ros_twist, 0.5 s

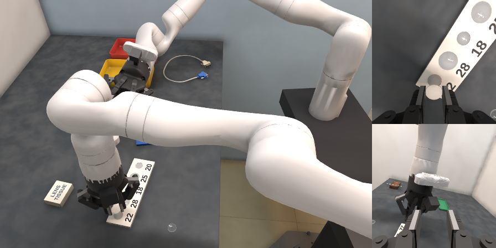R 710 -134 191, 26 97 0, 93 -25 25, 33. L 724 61 60, 0 0 -100, -97 -26 0, 21. Camera 580 444 687, -4 -71 -71, -100 6 -1

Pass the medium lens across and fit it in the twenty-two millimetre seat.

right_twist: {linear: {x: 0.000, y: 0.000, z: 0.000}, angular: {x: 0.00, y: 0.00, z: 0.00}}
right_gripper: {position: 0.033}
left_twist: {linear: {x: 0.001, y: 0.001, z: -0.002}, angular: {x: 0.01, y: -0.01, z: 0.00}}
left_gripper: {position: 0.016}
